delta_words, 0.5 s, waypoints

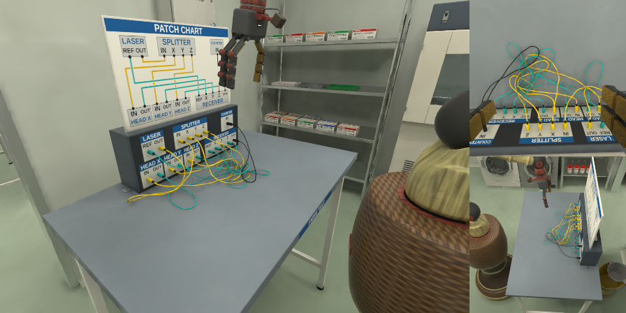R 20 83 693, -14 99 11, -60 0 -80, 132. Base. Camera 418, -1 40 92, 100 2 0

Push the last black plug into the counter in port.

done
